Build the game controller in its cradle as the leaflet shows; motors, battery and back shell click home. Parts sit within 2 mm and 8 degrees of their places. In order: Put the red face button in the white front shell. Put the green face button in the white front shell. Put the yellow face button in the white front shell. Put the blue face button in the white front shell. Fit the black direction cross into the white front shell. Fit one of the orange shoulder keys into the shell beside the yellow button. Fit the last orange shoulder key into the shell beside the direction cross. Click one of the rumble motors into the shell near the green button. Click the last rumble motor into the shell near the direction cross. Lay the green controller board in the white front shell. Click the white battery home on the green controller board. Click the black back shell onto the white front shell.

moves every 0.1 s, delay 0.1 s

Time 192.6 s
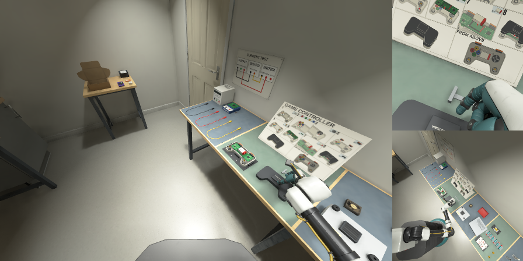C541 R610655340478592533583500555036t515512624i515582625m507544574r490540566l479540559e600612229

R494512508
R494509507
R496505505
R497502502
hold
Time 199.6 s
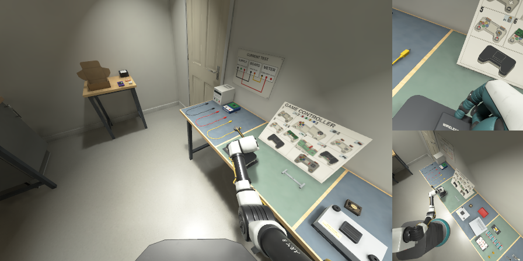C541 R573654391485593533586495550024t516520624i515573625m507545563r490542556l478542551e545621283

hold
R499499500
R499500499
R499501499
R499502499
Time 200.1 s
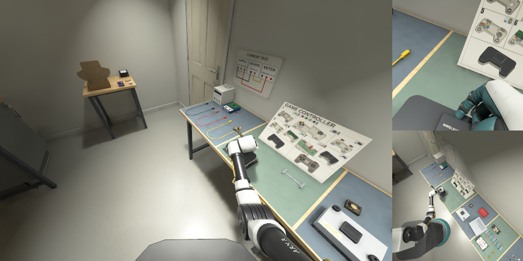C541 R572654392486593533586495550024t515520624i515573625m507545563r490542556l478542551e544620284

R499503499
hold
R499503499
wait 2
R498502499499500498500
R498500499497500496500
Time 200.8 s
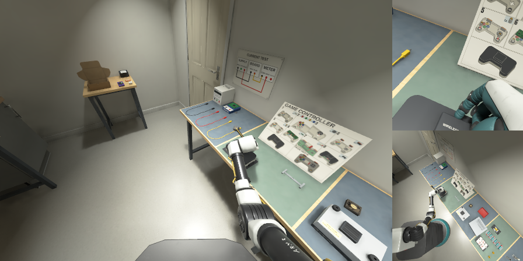C541 R573654392485593533586496550024t516520624i515573625m507545563r490542556l478542551e544620284

R498499500497501496500
R498499501498501497500
hold
R498500499
R498502499
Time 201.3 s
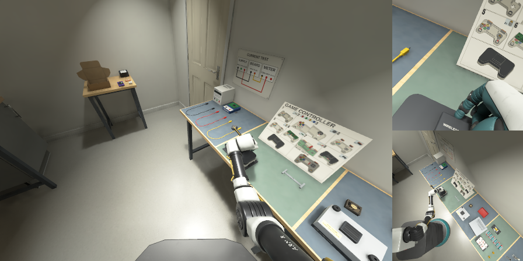C541 R572654392489595530586494550024t516520624i515573625m507545563r490542556l478542551e543619286

R499503499
R499504499
R499506499
hold
R499507499
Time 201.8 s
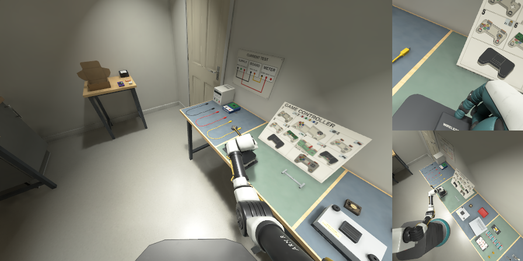C541 R572654393489595530586494550024t516520624i515573625m507545563r490542556l478542551e543619286

hold
R499499500500500500500
hold
R499499500
hold
hold
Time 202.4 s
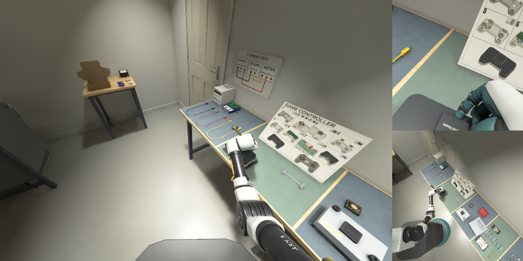C541 R572654392488595530586495550024t516520624i515573625m507545563r490542556l478542551e543619285

R499498498500500499500
Rt500523494i503477493
R499500498t501529491i504471490
R499503497t501530491i504470490
R499506497
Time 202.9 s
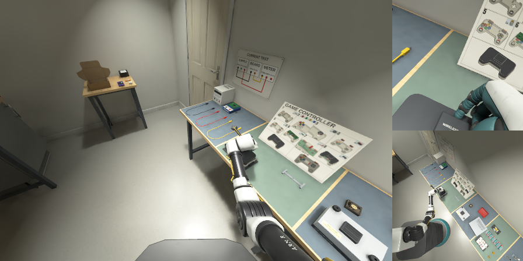C541 R572654392489595530586494550023t516521624i516573625m507545563r490542556l478542551e543619285

R500508497
R500511497
R500513497
R499514497
hold
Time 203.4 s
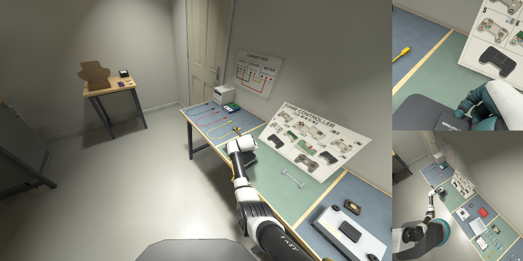C541 R573655393487594531586495551023t518522624i516574625m507545563r490542556l478542551e544619287

hold
R499516497t501533489i504466488
R499518497t501536487i504463486
R499518497t501537487i502462485
hold
R499518498i503462485
